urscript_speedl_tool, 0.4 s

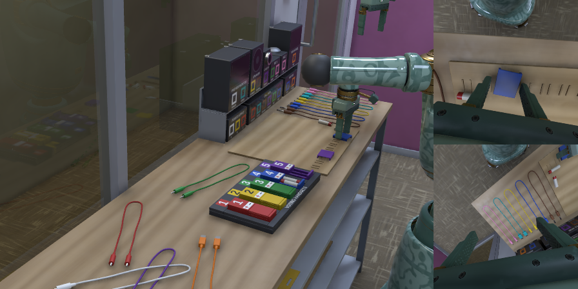R 575 445 2094, 0 100 0, -76 0 -65, 110. L 449 728 1797, 0 100 0, -58 0 -81, 54. Base. Camera 1555, 2 40 92, 100 -4 0

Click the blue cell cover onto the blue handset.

speedl(in_tool([0.000, 0.000, 0.000, 0.00, 0.00, 0.00]), a=5) # right
rq_move(0) # right
speedl(in_tool([-0.001, 0.001, 0.005, 0.00, 0.00, 0.02]), a=5) # left
rq_move(174) # left
set_base([0.000, 0.000, 0.000])
